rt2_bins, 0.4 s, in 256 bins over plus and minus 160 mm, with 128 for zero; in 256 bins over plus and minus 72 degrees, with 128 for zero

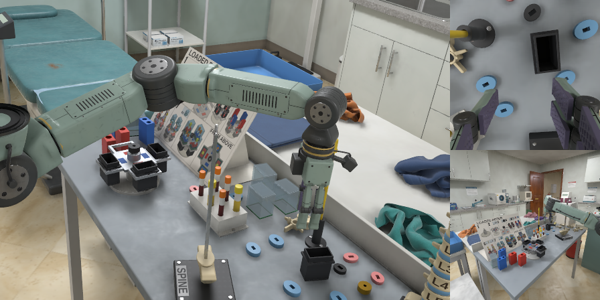R 799 -214 150, -1 0 -100, -43 -90 0, 56. Base. Camera 165 -917 788, 45 75 -48, 88 -47 8

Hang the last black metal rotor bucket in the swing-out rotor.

0 146 96 104 128 128 140 135 128 128 128
